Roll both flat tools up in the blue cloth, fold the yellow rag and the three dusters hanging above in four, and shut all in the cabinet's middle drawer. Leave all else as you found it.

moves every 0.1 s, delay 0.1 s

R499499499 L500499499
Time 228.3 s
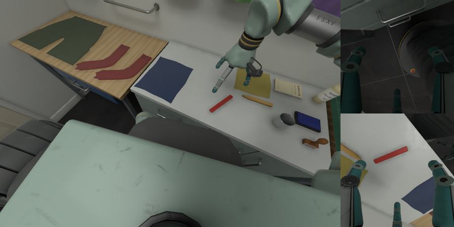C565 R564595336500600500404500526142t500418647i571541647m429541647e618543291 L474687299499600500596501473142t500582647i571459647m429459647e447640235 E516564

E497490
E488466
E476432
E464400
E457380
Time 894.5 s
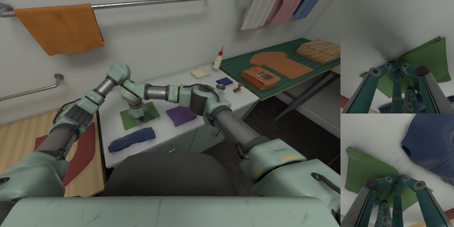C552 R457635345494599511412500452003t500488648i506506647m493505648e529572322 L444634368506599490588499548003t500512648i505495647m492495648e410588311 E500552

Rm506496499 Lt500498499m507505499
Rt500502499i500498500m505497499 Lt500494497i495504497m507505495
Rt500508496i492494495m509494493 Lt500487494i487509493m514509490
Rt500515493i485490490m517490487 Lt500481490i480512487m520512484
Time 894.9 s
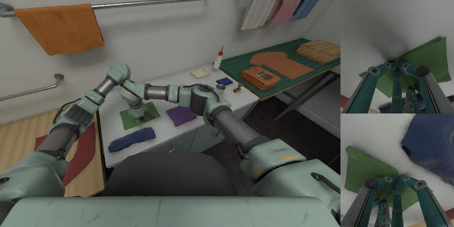C552 R457635345494599511412500452003t500488647i507505647m495503648e529572322 L444635368506599490588500548002t500512647i506495646m494496648e410588312 E500552

Rt500519490i480487485m521487483 Li481513486m521513483
Lt500482490
hold
hold
R501502498
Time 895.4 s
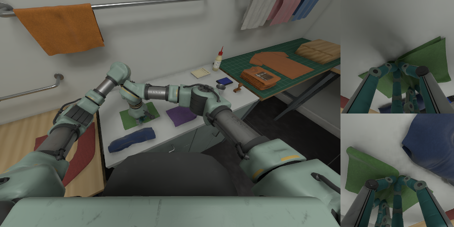C552 R457635345494599511412500452000t500489647i506506646m496503647e529572321 L444635368506599490588499548000t500511647i505495646m494496647e410588311 E500552

hold
L500501498
hold
hold
Lm521513484
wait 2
R501499498 L499499498
R501495498 L499495498
R501488498 L500489499
R501481498 L500482499
R501475498 L501477499
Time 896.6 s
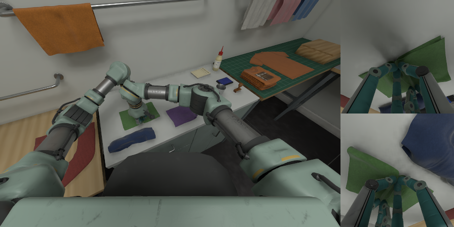C552 R459633343494599511412500452000t500490646i506506646m496503647e531570321 L446633367506599489588500548000t500511647i505495646m494496647e411586310 E500552

R502473498 L501474498
R502473498 L502473498
R502473499 L501474498
R501474499 L500475499
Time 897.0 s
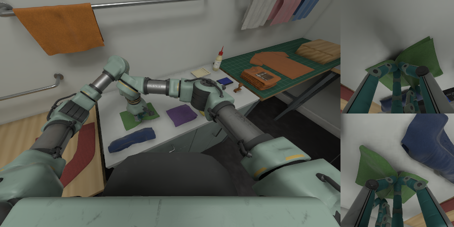C552 R459625343494599511412500452000t500490646i506506646m496503647e531565322 L446625367506599490588500548000t500511647i505495646m494496647e410581311 E500552

R501475500500499499500 L500475499500499500500
R502476500501498499500 L501475499500498499500
R504476502501496498500 L503475500501496498500
R506477504502495498500 L504476502501495498500
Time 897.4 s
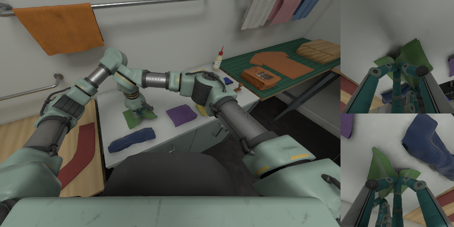C552 R459616343495599511413501451000t500490646i506506646m496503647e531558323 L446617367507599490587499549000t500511647i505495646m494496647e407574313 E500552

R508477507502495498500 L505477505502495498500
R510478509502494498500 L506477507502495498500
R512478512502494498500 L507477509502494497500
R514479513501495497500i481487486 L508477510502494497500
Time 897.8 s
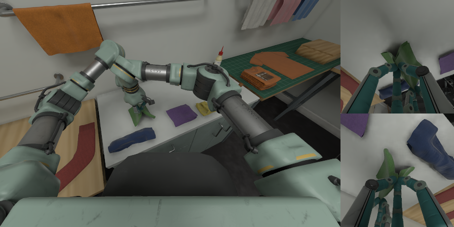C552 R462609346496599513416504446000t500490646i506506646m496503647e533552323 L447610369509599492584496554000t500511647i505495646m494496647e408569314 E500552

R514480514501495497500 L509478511502494497500
R514481514501495498500 L509480510501495498500
R513483513502495498500 L508482510501495498500
R511487510 L507485508
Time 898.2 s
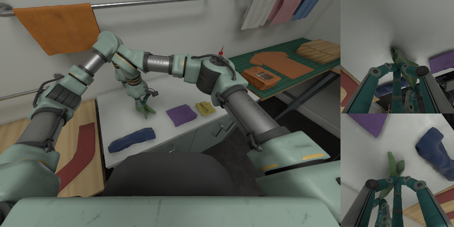C552 R466603351498599514420507441000t500490646i506506646m496503647e535546324 L450603373513599494580493559000t500511647i505495646m494496647e410565316 E500552

R509491507501498499500 L505489505501497499500
R506494504 L504492502
R503496501 L502496500
hold
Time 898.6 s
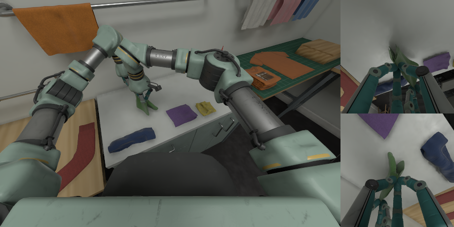C552 R468601354499599515421509439000t500490646i506506646m496503647e536544324 L451600375514599496579491561000t500511647i505495646m494496647e411563317 E500552

hold
hold
hold
hold
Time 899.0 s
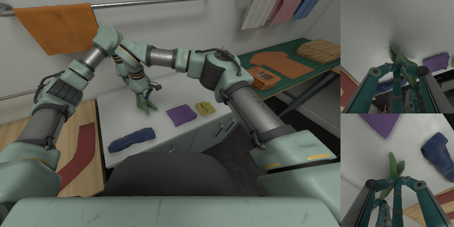C552 R468600354499599515421509439000t500490646i506506646m496503647e536544324 L451600375514599496578491561000t500511647i505495646m494496647e412563317 E500552

hold
hold
hold
hold
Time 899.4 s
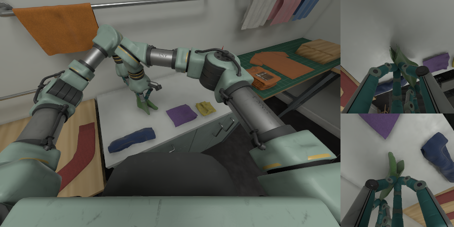C552 R468600354499599515421509439000t500490646i506506646m496503647e536544324 L451600375514599496578491561000t500511647i505495646m494496647e412563317 E500552

hold
hold
hold
hold
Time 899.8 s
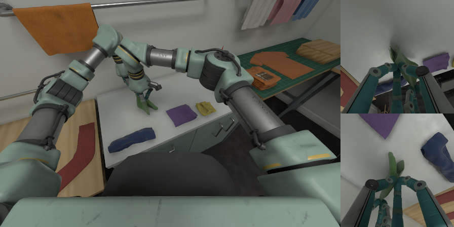C552 R468600354499599515421509439000t500490646i506506646m496503647e536544324 L451600375514599496578491561000t500511647i505495646m494496647e412563317 E500552

R503498500501499500500 L501498499
R504498502501498499500 L501497500501499499500
R506497505502497499500 L502497501502497499500
R508497507502495498500 L503496502502496499500
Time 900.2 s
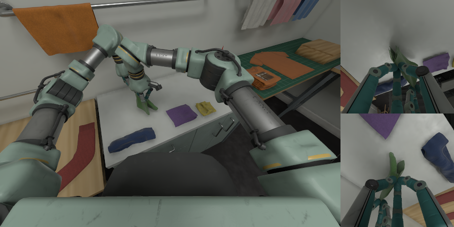C552 R468600354499599515422509438000t500490646i506506646m496503647e536544324 L451600375514599496578491562000t500511647i505495646m494496647e412563317 E500552

R511496510503494498500 L505496503502494498500e506506501
R513496512503492498500 L506495505503493498500
R515495515504491497500 L507495506504492497500
R517495517504490497500 L507494507504491497500
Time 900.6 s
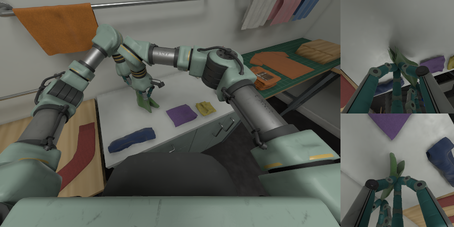C552 R472600358501598518427513433000t500490646i506505646m496503647e539543324 L453600377517599500574488566000t500511647i505495646m494496647e412565317 E500552

R518495519505489496500 L508494508504490497500
R519495520505489496500 L509495509504490497500
R519496521505488496500 L510496510505489497500
R519496522505488496500 L511496510505489496500
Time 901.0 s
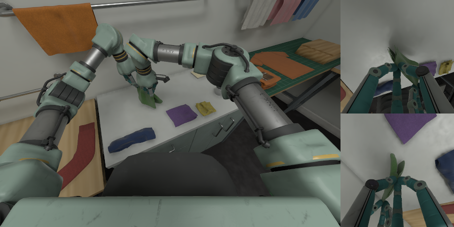C552 R476599364502597523435519426000t500490646i506505646m496503647e541541325 L454598380520598505567483573000t500511647i505495646m494496647e413565317 E500552

R519496521506488496500 L511496511505489496500
R519496522506488496500 L511496511505489496500
R519496522506488496500 L512496512505489497500
R519497522505488496500 L512497512505489497500
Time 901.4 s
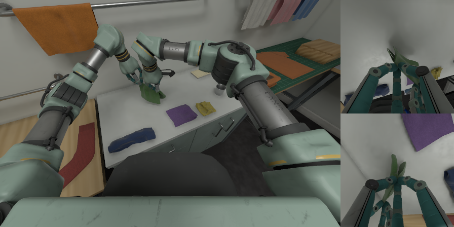C552 R483598372503595530448527419000t500490646i506505646m496504647e546539325 L458598384523596514555475580000t500511647i505495646m494496647e415567317 E500552

R519498522505488496500 L512497512505489497500
R520498522505488496500 L512498512505489496500
R520498523506489497500e511508502 L513498513505489496500
R520498524506491498500 L513498514505489497500
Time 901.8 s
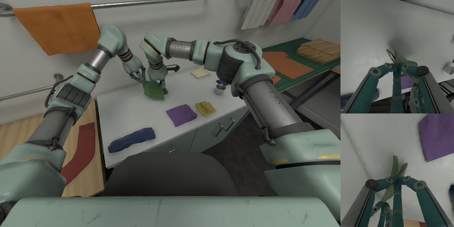C552 R487597379503594534459532415000t500490646i506505646m496504647e548539325 L461597388524595521545470584000t500511647i505495646m494496647e416569318 E500552

R521499526505492499500 L514498515505490498500
R522500527505492499500 L516499517505490499500
R523500529505492499500 L517499519506491499500
R524501530505492499500 L519500521506491499500
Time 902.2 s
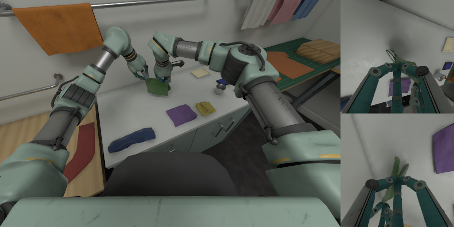C552 R494597389500591541470539413000t500490646i506505646m496504647e553542326 L467597395524592530533463587000t500511647i505496646m495497647e422570320 E500552

R524501531505493499500 L520500523506491499500
R524501531505493499500 L521500525506491499500
R524501531505493500500 L522501526506490500500
R523501531505492500500 L522501525506490500500
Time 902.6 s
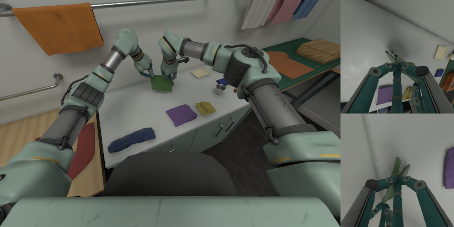C552 R500598398498589545477543413000t500490646i506505646m496504647e555543326 L472598402523590537525458587000t500511647i505496646m495497647e428569321 E500552

R523502530505492499500 L522502524506490500500
R521502528505492499500 L522502523506491499500
R520503526505492499500 L521503522506491499500
R518503524505492499500 L519503520506491499500
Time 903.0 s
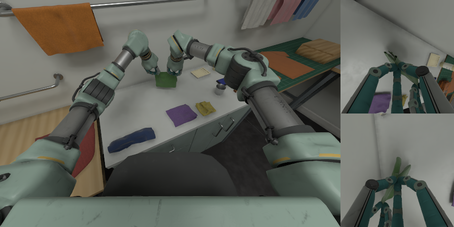C552 R507599409495587549485548413000t500490646i506505646m496504647e556546326 L479599410519588544515453587000t500511647i505496646m495497647e437567323 E500552

R516503521505492499500m520487484 L517504518506491499500
R513503518506493499500 L514504515506491499500
R511504514506493499500 L512504511506491499500
R509505511505493499500 L509505506506491499500
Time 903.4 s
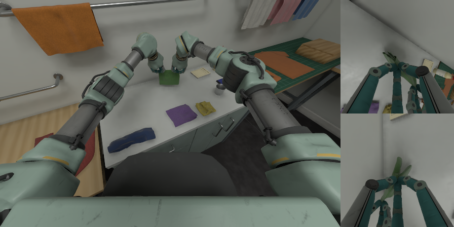C552 R512600418491584553494553415000t500490646i506505646m496504647e556550326 L485600418515584552505447585000t500511647i505496646m495497647e448565324 E500552

R507505506505493500500 L505508500505493499500
R504507501504494500500 L503512494504495499500
R502512493504496500500 L501516487503497500500
R501518485 L500519481
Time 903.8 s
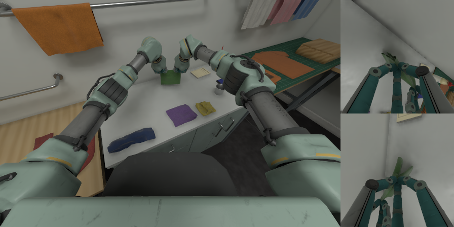C552 R514603420487581557501557418000t500490646i506505646m496504647e559553326 L487604419511581558498442582000t500511647i505496646m495497647e447570323 E500552

R501519479 L499517478
R501517477 L500514477500500500500
R501514476 L500511478499500500500
R501512477499500500500 L500509479498500500500
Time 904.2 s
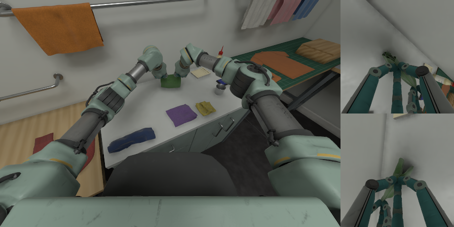C552 R514609415486580558502559419000t500490646i506505646m496504647e567556325 L487609413510580559498441581000t500511647i505496646m495497647e441577321 E500552

R500509478498499500500 L500507480
R501506480 L500505481498501500500
R500503482498500500500 L500503483
R501502484 L500501486
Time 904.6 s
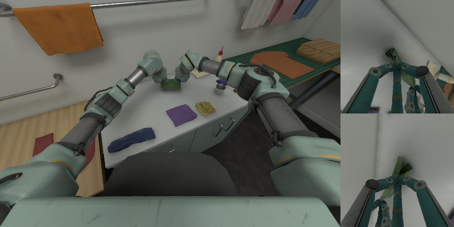C552 R515612409486581557502557418000t500490646i506505646m496504647e572557324 L487612407510581557498443582000t500511647i505496646m495497647e438581319 E500552

R500501488 L500501489499500500500
R500500491 L500500492
hold
hold
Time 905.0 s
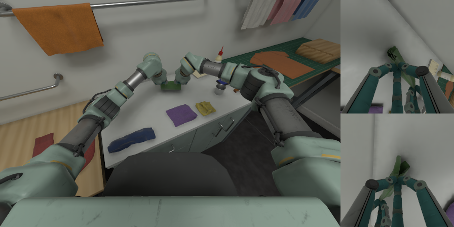C552 R515613405486582556502557418000t500490646i506505646m496504647e574557324 L488613404511582556498443582000t500511647i505496646m495497647e437583319 E500552

hold
R500498498
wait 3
L499498498
R500498498 L498498497
R499498498
hold
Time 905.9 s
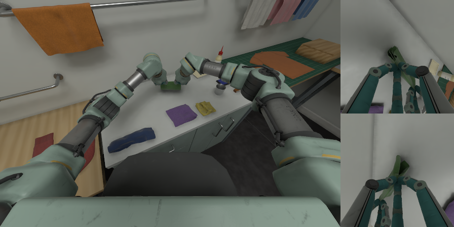C552 R515613405486582556502556417000t500490646i506505646m496504647e574557324 L488613404511582556498444583000t500511647i505496646m495497647e436583319 E500552

hold
hold
hold
R501500496499500500500 L500499496499500500500
R501501493 L500501494
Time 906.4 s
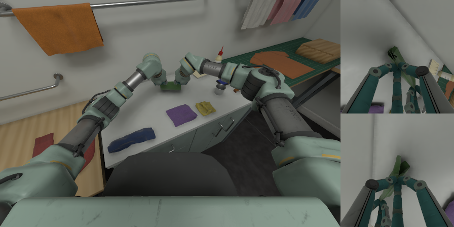C552 R514613405486582556502556417000t500490646i506505646m496504647e574557324 L487613403511582556498444583000t500511647i505496646m495497647e436583318 E500552

R501504489498500500500 L500504489498500500500
R501506486 L500507485498500500500
R500509483498500500500 L500509482498500500500
R500510481498500500500 L500510481498500500500
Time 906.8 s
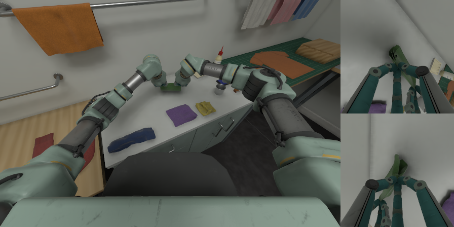C552 R515615401486583554502555416000t500490646i506505646m496504647e576558323 L487615400511583554498446584000t500511647i505496646m495497647e435585317 E500552

R500511481497499500500 L500510482497500500500
R501511482497500500500 L500510482
R501511482497500500500 L500511482497500500500
R500512482 L500512482
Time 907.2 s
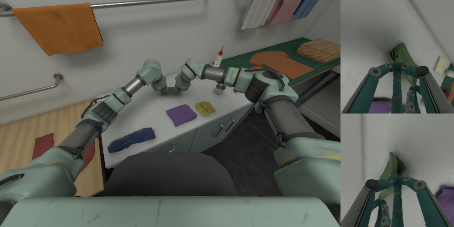C552 R515619395486585551502552415000t500490646i506505646m496504647e579559322 L488619394511585552498448585000t500511647i505496646m495497647e432588316 E500552

R500512483498500500500 L500513482498500500500
R500513483 L500513483498500500500
R501513483498500499500 L500512484498500500500
R501514483 L500513484498500500500
